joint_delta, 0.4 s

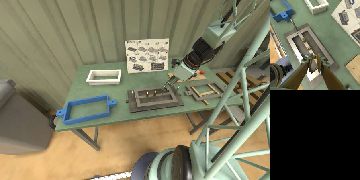R joints 27 16 141 51 25 -121, 507 -118 124, 23 25 -94, 73 -68 0, 19. Torso joints 70. Base. Head -11 48. Camera 58 195 648, 66 -13 -74, -19 -98 0

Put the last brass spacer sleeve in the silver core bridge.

R500505502512495487490 B500500500
